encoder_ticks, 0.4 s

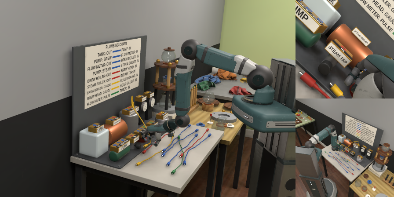R joints 35 69 116 -59 -1, 486 -285 32, 25 -19 -95, 78 -54 31, 14, tips 17 26 106, 17 67 108, 6 43 74. Torso joints 779. Base. Camera 850 1425 777, -19 -94 -27, -98 18 6
2450,2829,3363,1374,2038,14,17,26,106,17,67,108,6,43,74,779,0,0,2048

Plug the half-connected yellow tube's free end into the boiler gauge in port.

2451,2865,3312,1389,2037,14,17,26,106,17,67,107,6,43,74,779,0,0,2048
